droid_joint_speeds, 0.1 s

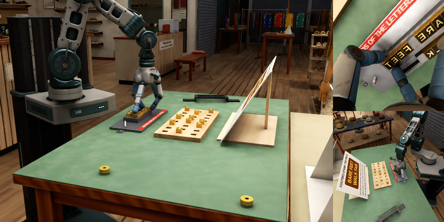R joints 28 -91 10 125 0 45 -143, 350 197 46, 0 0 -100, -90 -43 0, 23, tips 0 -21 157, 119 0 142, 0 21 157, -116 0 145. Torso joints 577. Base. Camera 1358 -717 400, -68 69 -27, 71 70 0

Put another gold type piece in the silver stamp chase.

[-0.01, 0.04, -0.17, -0.08, 0.00, 0.24, -0.03, 0.82, 0.000, 0.000, 0.000, 0.020, 0.000, -0.020, 0.000, 0.000, 0.000, -0.030, 0.000, -0.020, 0.000, 0.000, 0.000, 0.00]
